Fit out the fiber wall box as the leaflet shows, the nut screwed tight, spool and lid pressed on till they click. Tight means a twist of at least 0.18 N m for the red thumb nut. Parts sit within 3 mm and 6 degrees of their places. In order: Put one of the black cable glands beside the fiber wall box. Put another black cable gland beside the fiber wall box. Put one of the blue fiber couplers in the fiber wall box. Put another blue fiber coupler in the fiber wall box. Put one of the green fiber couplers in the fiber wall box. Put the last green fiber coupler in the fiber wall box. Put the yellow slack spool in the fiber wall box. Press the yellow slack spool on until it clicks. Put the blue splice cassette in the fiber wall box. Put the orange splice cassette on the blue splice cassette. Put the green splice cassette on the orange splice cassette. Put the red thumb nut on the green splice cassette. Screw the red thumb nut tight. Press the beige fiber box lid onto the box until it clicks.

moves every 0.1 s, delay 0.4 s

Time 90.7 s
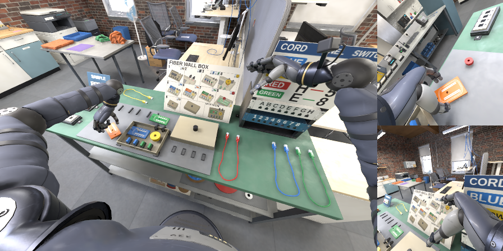C550 R557557356429565527509470595096t515488623i521606624m504606625r487607622l472604602e623582264 L395629360499600499575501566063t515492625i524414625m506413626r490460566l478461559e389564305

L500504500t501501500
L500504500
hold
hold
Lt500495500i500505500m500505500
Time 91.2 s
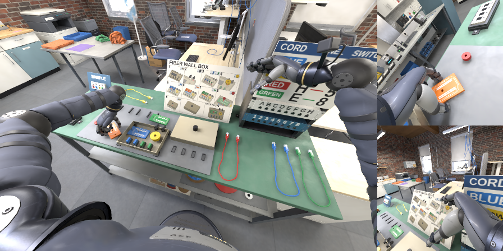C550 R557557356429565527509470595096t515488623i521606624m504606625r487607622l472604602e622582264 L395635360499600499575501566064t515492624i524414625m507413625r490460566l478461559e389566305

hold
Li500505500
Li500505500
Li500505500m500505500
Lt500499500i500505500m500501500
Li500505500
Li500505500
Li500506500
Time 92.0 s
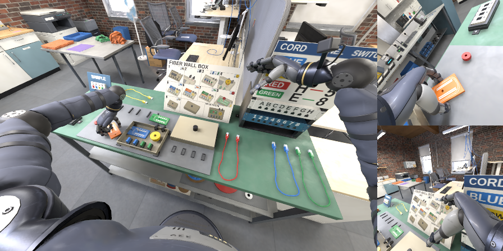C550 R557557356429565527509470595096t515488623i521606624m504606625r487607622l472604602e622582264 L395635360499600499575501566060t515492624i524421626m507414625r490460566l478461559e389566305

hold
Lt500499500i499507500
hold
Lt500497500i499503499m500501500
Lt501493500i499505499m500503500r500499499l501500499
L501499501t501492500r500500497l501500497
L501490500500501500500t501492500i500506499m500503499
L502482500500504500500i500506499r500500497l500500497
L505479499500509500500m500502500r500500497
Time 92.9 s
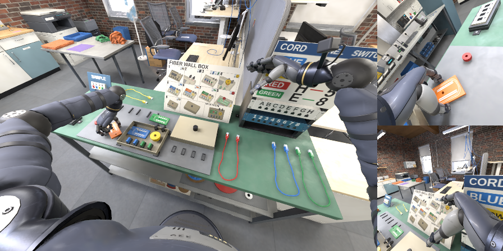C550 R557557356429565527509470595096t515488623i521606624m504606625r487607622l472604602e622582264 L395635360498600499575502566059t514494624i524424626m507415625r490460566l478461559e390566305

L509482498500516500500
L512488498500523500500r500499498l500499498
L514494498500528500500
L515496498500530500500e491492491
L516496497500531500500r500499499
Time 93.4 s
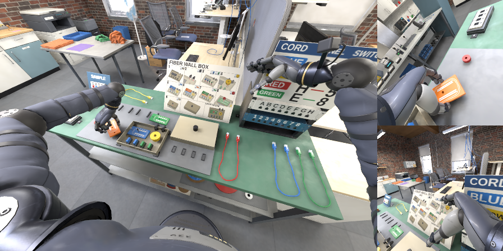C550 R557557356429565527509471595096t515488623i521606624m504606625r487607622l472604602e623582264 L396629359499600499579501561055t515492624i524425626m507419625r490460562l479461555e388564304

L517495497500531499500
L517496497500531499500
L516496498500531500500
L516496498500531500500
L516496498500531499500
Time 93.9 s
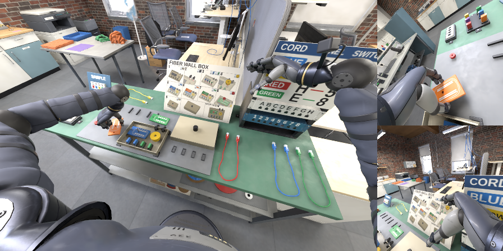C550 R557557356429565527509470595096t515488623i521606624m504606625r487607622l472604602e623582264 L404625358499600500599501514054t515492624i524425626m507420625r490459560l478460554e383560299

L516496497500531499500
L516497497500531500500
L516497497500531500500
L516496498500531499500
L516495498500531499500
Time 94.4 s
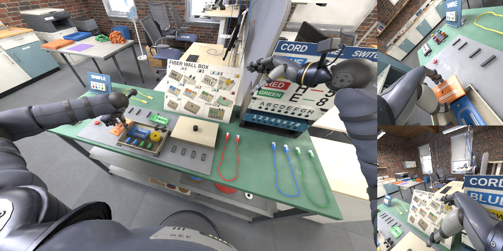C550 R557557356429565527509470595096t515488623i521606624m504606625r487607622l472604602e623582264 L412623357499600500590501457054t515491624i524425626m507420625r490458559l478460553e378558292

L516496497500532499500
L516496497500532499500
L516496498500531500500
L516496498500530500500
L515497498500529499500
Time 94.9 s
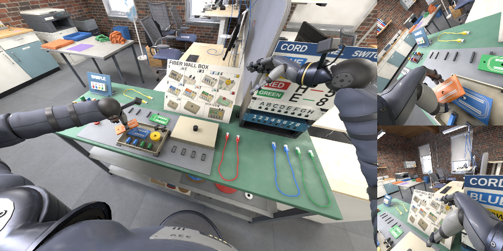C550 R557557356429565527509470595096t515488623i521606624m504606625r487607622l472604602e623582264 L421621356500600500552500414054t515491624i524425626m507420625r490458559l478460553e373556284

L513498498500527499500
L511500498500522499500
L508503499500516500500
L505506500500509500500
L502506500
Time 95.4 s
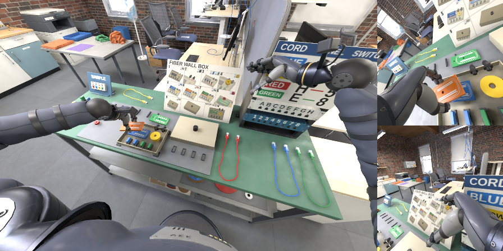C550 R557557356429565527509470595096t515488623i521606624m504606625r487607622l472604602e622582264 L430619355500600500497500400054t515491624i524425626m507420625r490458559l478460553e370555277

L500503500500501499500
L500501499
L500500499500500500500
hold
hold
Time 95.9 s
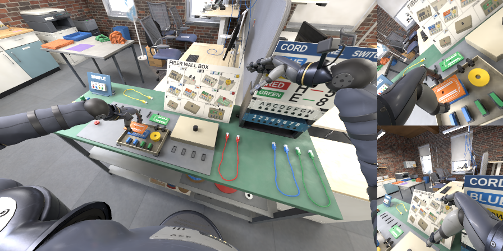C550 R557557356429565527509470595096t515488623i521606624m504606625r487607622l472604602e622582264 L434621354500600500471500404054t515491624i524425626m507420625r490458559l478460553e370555276

L501502503500499500500
L501504504499498500500
L501507503
L500509501500499500500
L500511500
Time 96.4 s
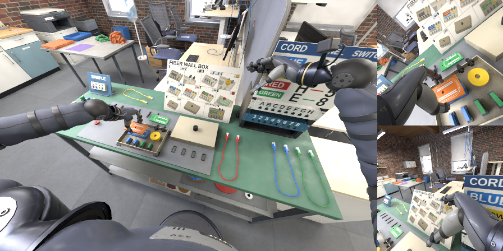C550 R557557356429565527509470595096t515488623i521606624m504606625r487607622l472604602e622582264 L434621354500600500471500404054t515491624i524425626m507420625r490458559l478460553e370555276

L500514500e501500504
L500516500e501499505
L500514500
L500509500
L500504500
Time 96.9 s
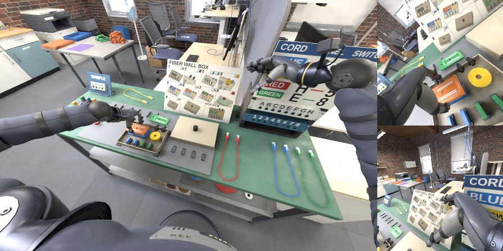C550 R557557356429565527509470595096t515488623i521606624m504606625r487607622l472604602e623582264 L434625356500600499473499404054t515491624i524425626m507420625r490458559l478460553e371556278

hold
hold
hold
hold
Lt501497500i499503500
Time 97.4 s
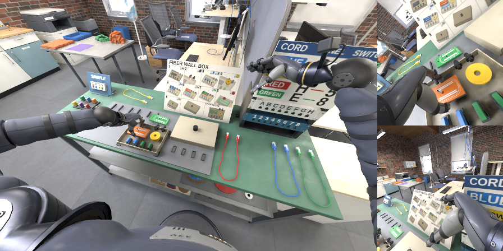C550 R557557356429565527509470595096t515488623i521606624m504606625r487607622l472604602e623582264 L434631356500600499473499404054t515492624i524425626m507420625r490458559l478460553e371556280

Lt500499500i500500501
L500500499t500501500i500499500m500498500
Lt500503500i500497499m500497500
Lt500503500m500497500
Lt500502500i500498500m500498500
Lt500499500m500498500
Lt500498500
hold
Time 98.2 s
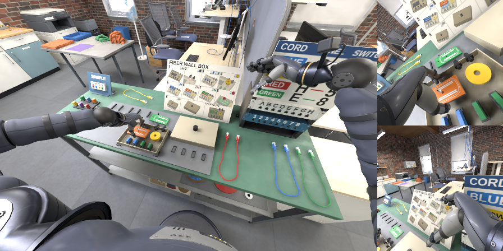C550 R557557356429565527509470595096t515488623i521606624m504606625r487607622l472604602e623582264 L434631355500600499473500404057t515493624i524423626m507418625r490458559l478460553e371556280

L499500499
L499500498t500499500
L499499498i500498500r500500501l500500501
L500495499t500498500i500494500r500501503l500500502
L502488500t500499500r500500502
L508482507t500499500i500497500r500500502l500500502
L518480518500501500500t500499500r500500502
L529483530500502500500l500500502
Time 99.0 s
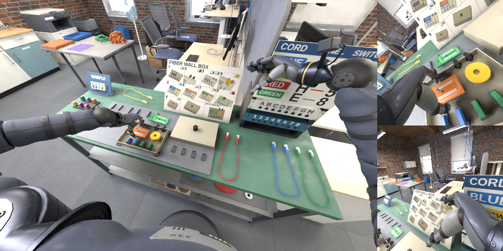C550 R557557356429565527509470595096t515488623i521606624m504606625r487607622l472604602e623582264 L434631355500600499473499404060t515493624i524420626m507416625r490458559l478460554e371556279

L535490537r500500502
L536496538501502500500r500500502l500500502
L534500535
L528503528501501500500r500501501l501500501
L519509519r500501501l501501501
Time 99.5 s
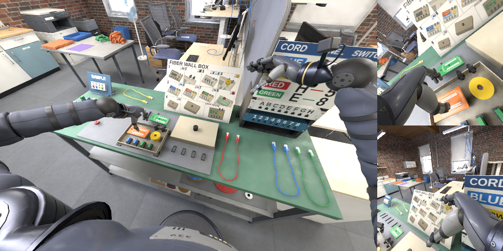C550 R557557356429565527509470595096t515488623i521606624m504606625r487607622l472604602e623582264 L441623362501600499472499404061t515491624i524415626m507416625r490459563l478460557e375556287

L510511510
L504507504e506499506
Le502498502
hold
hold
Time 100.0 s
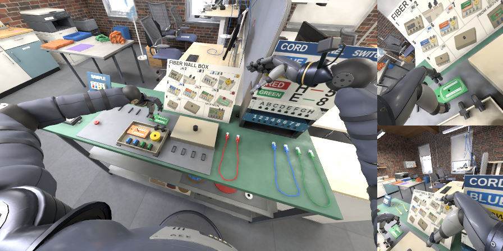C550 R557557356429565527509470595096t515488623i521606624m504606625r487607622l472604602e622582264 L457623378500600500470500405061t515491624i524415626m507416625r490460565l478460559e388559304

hold
L500506500t500502500i499498499m500498500
L500513500
L500517499i500498500
L500517499
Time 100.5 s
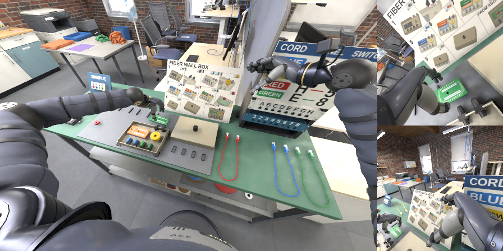C550 R557557356429565527509470595096t515488623i521606624m504606625r487607622l472604602e623582264 L458626380500600500470500405061t515491624i524415626m507416625r490460566l479461559e389560306

L500514500
L500509500
L500504500
hold
hold
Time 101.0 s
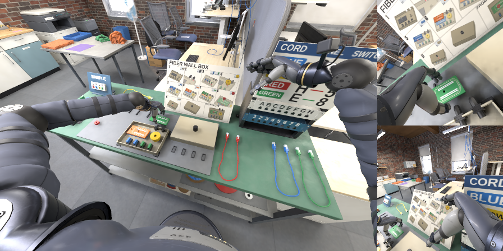C550 R557557356429565527509470595096t515488623i521606624m504606625r487607622l472604602e623582264 L458632379500600500470500405064t515493624i524413625m507414625r490460566l479461559e390562306

hold
Lt500494500i500505500m500505500
hold
Li500505500m500505500
Lt500496500i500505500m500505500
Lt500501500i500505500m499500500
Li499500500
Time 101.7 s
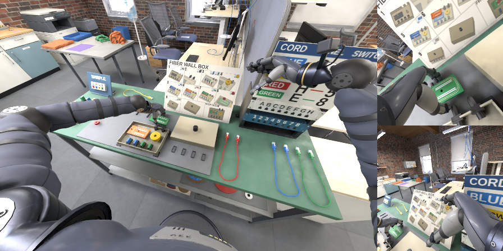C550 R557557356429565527509470595096t515488623i521606624m504606625r487607622l472604602e623582264 L458634380500600500470500405062t515492624i524414625m507415625r490460566l479461559e390563306

Lt500495500i500501500m500502500r500500499
Lt501492500m500503500r500500497l500500497
L499497499i500503500m500503500
L498490498t500494500i499504500m500504500r500500497
L494484494m500504499r500500497l501499498
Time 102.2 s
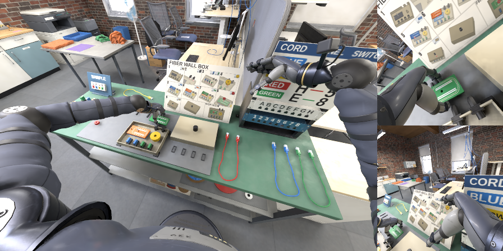C550 R557557356429565527509470595096t515488623i521606624m504606625r487607622l472604602e622582264 L458634380500600500470500405055t515489624i524420626m506419625r490460566l479461559e390563306

L489481488l501499498
L481481480r500499498l500499498
L473483472500499500500
L468485466
L467485465t500493499r499499499l500500499
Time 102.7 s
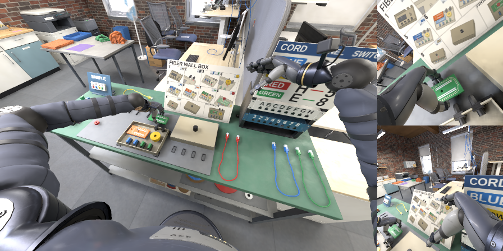C550 R557557356429565527509471595096t515488623i521606624m504606625r487607622l472604602e622582264 L456631378500600500470500405053t515488625i523420626m506420625r490460562l479460556e389562305

L470488468
L474492473
L481498480
L490502489
L496504496
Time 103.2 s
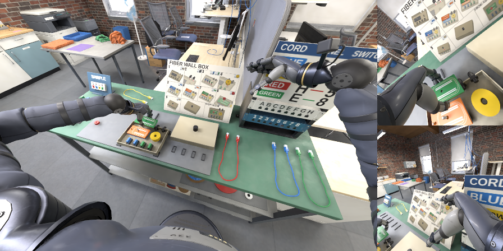C550 R557557356429565527509470595096t515488623i521606624m504606625r487607622l472604602e623582264 L442622363500600501471501404052t515488625i523420626m506420625r490459560l478459554e375557288

L499503499499500501500
hold
hold
hold
L500501501499500498500
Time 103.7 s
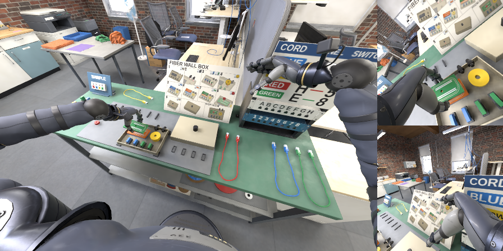C550 R557557356429565527509470595096t515488623i521606624m504606625r487607622l472604602e623582264 L434621354500600500471500404052t515488624i523420626m506420625r490459559l478459553e370555276

L500502501499500495500
L499502501499500494500
L499503500498500495500
L499503500498500496500
L500504500499500496500
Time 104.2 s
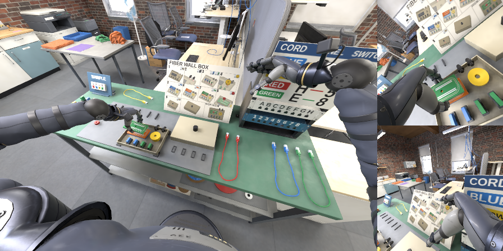C550 R557557356429565527509470595096t515488623i521606624m504606625r487607622l472604602e623582264 L434621355501600499471500404052t515488624i523420626m506420625r490459559l478459553e370555276

L499507500
L500511500
L500514500
L500515500
L500511499
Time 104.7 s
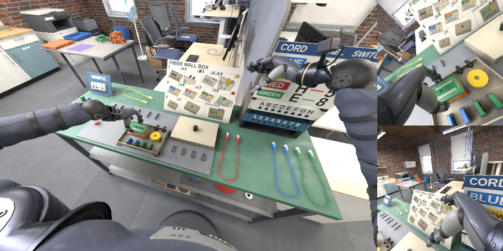C550 R557557356429565527509470595096t515488623i521606624m504606625r487607622l472604602e622582264 L434623355510599497471500404052t515488624i523420626m506420625r490459559l478459553e369555275

hold
L500501500
hold
L500500500
hold
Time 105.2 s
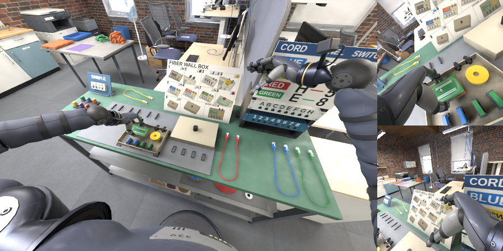C550 R557557356429565527509470595096t515488623i521606624m504606625r487607622l472604602e623582264 L434629355510599497471500404052t515488624i523420626m506420625r490459559l478459553e370556276

Lt500495500i500502500m500502500
Lt500498500i500501500m500501500
Lt500501500i500499500m500499500
Lt500502500i500498500m500498500
Lt500503500i500496500m500497500
Li500497500
Lt500501500i500498500m500498500r500500502l500500502
hold
L500499500
L497493501500499500500r500500502l500500502
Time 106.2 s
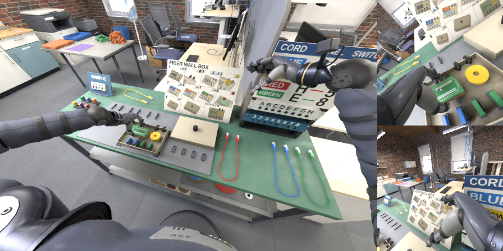C550 R557557356429565527509470595096t515488623i521606624m504606625r487607622l472604602e623582264 L434630355510599497471500404057t515490624i523418626m506418625r490459559l478459553e370556277

L492487502500497500500
L480488505500493501500r500500502
L467492508500489501500r500500502l501500501
L455495511500485502500r500500502l501500501
L449497513500483503500r500500502
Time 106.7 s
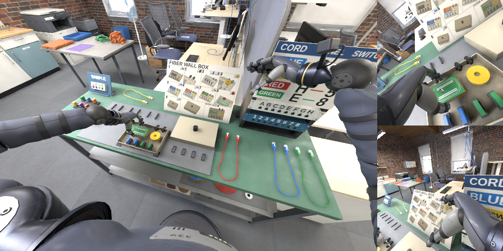C550 R557557356429565527509470595096t515488623i521606624m504606625r487607622l472604602e622582264 L433628355510599497472500404060t515491624i524416626m506416625r490459562l478459556e370556276

L447497514501482503500l500501501
L447496514501482503500r500501501
L448496514500483503500
L448497514499483503500l501500501
L448497514500482503500
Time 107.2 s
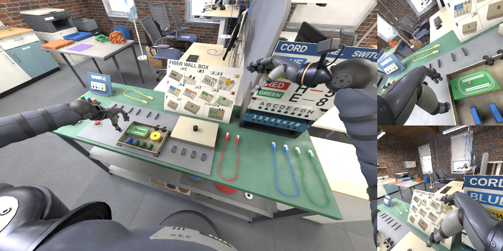C550 R557557356429565527509470595096t515488623i521606624m504606625r487607622l472604602e623582264 L409624361507600500500500400060t515491624i524416626m506416625r490459565l478460558e367553269

L448497514500482503500l501500501
L451497513499483502500
L458499511499486502500
L471506508500490502500
L483512505500494502500
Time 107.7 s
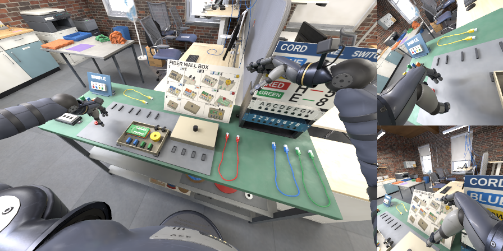C550 R557557356429565527509470595096t515488623i521606624m504606625r487607622l472604602e623582264 L383623368503600501529500404060t515491624i524416626m506416625r490460566l479460559e367553269

L493510502
L498505500
hold
hold
hold
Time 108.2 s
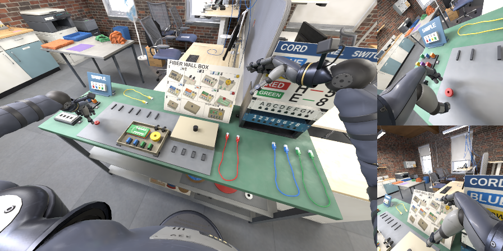C550 R557557356429565527509470595096t515488623i521606624m504606625r487607622l472604602e623582264 L366625373500600500547500412060t515491624i523416626m506416625r490460566l479460559e369554273

hold
Lt500491500i500507499m500508500
Lt500498500i500500499m500501500
Lt501493500i500502500m500503500r500500498l500500499
Lt500496500i500505500m500505500r500500501l500501500
Li500505500m500505500r500500501
Lt500496500i500505500m500505500l500500501
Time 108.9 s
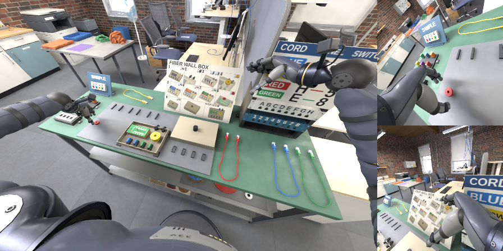C550 R557557356429565527509470595096t515488623i521606624m504606625r487607622l472604602e623582264 L366626373500600500547500412056t515489624i523418626m506418625r490460566l479460559e369555274

Lt500499500i500501500m500501500
Lt500494499i500503500m500503499r500500498l500499498
Lt500499500i500501500m500501500r500500499l501500500
Lt500495500i500503500m500503500r500500498l501500499
L501503500t500499500i500501500m500500501r500500501l500500501
L502509501t500501500
